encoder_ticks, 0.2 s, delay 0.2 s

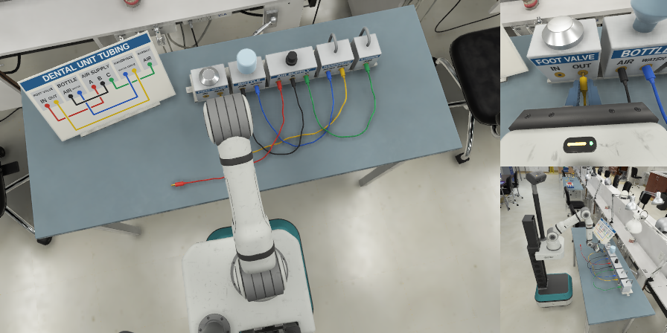R joints -3 51 125 0 -48 0, 637 31 55, 79 4 -61, 5 -100 -1, 14. Torso joints 524. Base. Camera 108 18 1367, 21 -3 -98, -16 -99 0
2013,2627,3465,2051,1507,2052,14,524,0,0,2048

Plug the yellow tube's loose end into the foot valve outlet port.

2013,2637,3427,2051,1528,2053,0,524,0,0,2048
